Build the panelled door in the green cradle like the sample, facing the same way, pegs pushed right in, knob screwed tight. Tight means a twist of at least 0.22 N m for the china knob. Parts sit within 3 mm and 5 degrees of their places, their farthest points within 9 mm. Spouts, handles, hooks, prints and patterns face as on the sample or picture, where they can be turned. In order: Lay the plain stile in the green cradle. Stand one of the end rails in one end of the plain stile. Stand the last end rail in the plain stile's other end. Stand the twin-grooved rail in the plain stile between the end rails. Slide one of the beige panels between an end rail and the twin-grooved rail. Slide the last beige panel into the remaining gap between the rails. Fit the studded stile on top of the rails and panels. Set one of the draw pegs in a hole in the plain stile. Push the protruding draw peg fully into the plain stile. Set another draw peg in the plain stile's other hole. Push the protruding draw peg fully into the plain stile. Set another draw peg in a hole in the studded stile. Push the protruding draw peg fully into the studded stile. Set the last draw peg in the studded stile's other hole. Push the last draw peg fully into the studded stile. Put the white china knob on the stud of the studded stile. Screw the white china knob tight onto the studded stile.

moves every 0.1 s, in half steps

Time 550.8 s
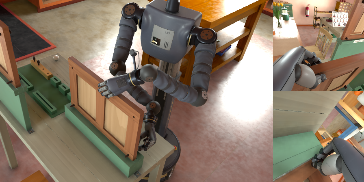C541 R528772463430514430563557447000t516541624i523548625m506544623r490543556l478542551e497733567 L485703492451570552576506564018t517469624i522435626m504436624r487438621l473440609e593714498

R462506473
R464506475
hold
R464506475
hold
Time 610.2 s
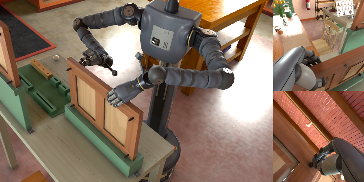C541 R454709540428502431517404480000t515541624i524550626m506550625r490541560l478540555e437711641 L498702478464581546579500562034t515478625i521428626m504429625r487428621l472424610e612678489

Lt500495500i500506500m500505500r500504500l500503500
Lt500495500i500506500m500505500r500504500l500504500
Lt500494500i500501500m500506500r500504500
Lt500494500i500499500m500506500r500504500l500504500
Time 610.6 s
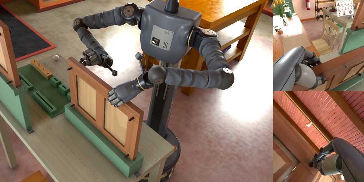C541 R454709540428502431517404480000t515541624i524550626m506550625r490541560l478540555e437711641 L498702478464581546579500562023t515472625i521434626m504435626r487432621l472428610e612678489

Lt500499499i500501499m500501499r500505500l500506500
Lt500492497i500507498m500502498r500508500l500510500
Lt501483494i500511497m501505497
Lt502476492i499513497m501507498
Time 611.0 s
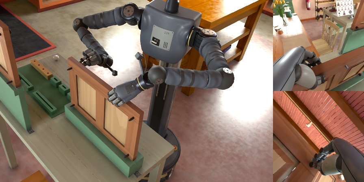C541 R454709540428502431517404480000t515541624i524550626m506550625r490541560l478540555e437711641 L498702478464581546579500562021t515471624i521435625m504436625r487438622l472436610e612678489

hold
Lm500506498r501504499
Lt502478492
Lr501505498
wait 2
Rt499499500i500504501m500498499
Rt499484503i501517503m499491488r500500501
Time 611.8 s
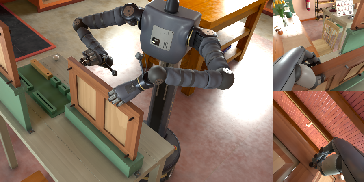C541 R454709540428502431517404480000t515541624i524550626m506550625r490541560l478540555e437711641 L498702478464581546579500562019t515470624i521435625m504436625r488439622l472439610e612678489

Rt499472504i499538503m498487470r500500502l501500501
Rt498458500i493546498m500494457r500499503l501499503
Rt501465497i494533496m501504464r500498503l501499504
Rt502474495i495519495r500499503l500499503
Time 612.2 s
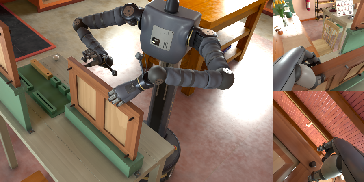C541 R454709540428502431517404480052t514501626i519595627m505540580r490540564l479539558e437711641 L498702478464581546579500562019t515470624i521435625m504436625r488439622l472439610e612678489

Rt501487497i496511497
Rl500500501
Rr500501501
hold
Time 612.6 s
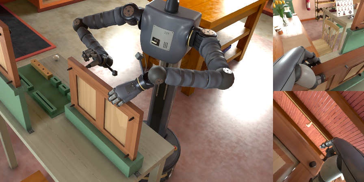C541 R454709540428502431517404480071t515488623i515605624m506544574r490540566l479539559e437711641 L498702478464581546579500562019t515470624i521435625m504436625r488439622l472439610e612678489

hold
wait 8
R493500515500502496500t500511502i500488502
R484504531501506492500t500516502i500482502
R472510550503510488500t500514501i500485501
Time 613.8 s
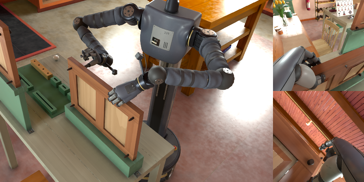C541 R453709542427503431515403480062t515494624i515598625m506544574r490540566l479539560e437710644 L498702478464581546579500562019t515470624i521435625m504436625r488439622l472439610e612678489

R461518561505512484500t500509500i500496500
R451526568506514477500t500503500i500496500
R445536568506516475500t500503500
R443544567506518473500
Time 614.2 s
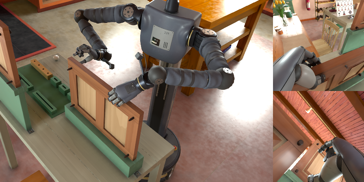C541 R444714555423516438500403475045t515505625i515587626m506544574r490540566l479539560e437702655 L498702478464581546579500562019t515470624i521435625m504436625r488439622l472439610e612678489

R443550563504518472500 Lt501479493i500512496
R443552563504520472500t500499500
R444552560506522471500t500502500i500496500m500500499r500500499
R448552560506522469500t500500499i500500499m500500501r500499500
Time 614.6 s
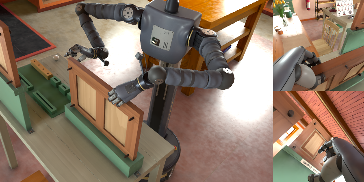C541 R430727571420536451474407474042t515507625i515584626m506544574r490540566l479539560e438695662 L498702478464581546579500562019t515470624i521435625m504437625r488439622l472439610e612678489

R450552560504520470500t500501500i500498500m500500501r500499500
R453550562504520470500t500501500i500502500r500500501
R455548564504522470500t500501500
R457548563504522470500
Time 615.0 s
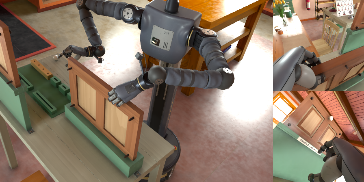C541 R421738583424553462453415477041t515508625i515584625m506544575r490540566l479539560e439688667 L498702478464581546579500562019t515470624i521435625m504437625r488439622l472439610e612678489

R459546563504520470500
R461546565504520470500
R461546569504520470500
R461544571504520470500
